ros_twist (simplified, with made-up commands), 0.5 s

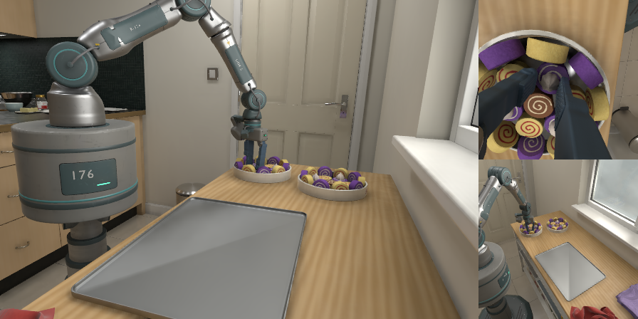R 177 557 40, 0 -1 -100, -97 -24 0, 32. Base. Camera 1081 -135 335, -79 56 -23, 57 82 3

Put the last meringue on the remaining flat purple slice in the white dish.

twist: {linear: {x: -0.006, y: -0.007, z: 0.101}, angular: {x: 0.00, y: 0.00, z: 0.00}}
gripper: {position: 0.032}
cmd_vel: {linear: {x: 0.000, y: 0.000}, angular: {z: 0.000}}
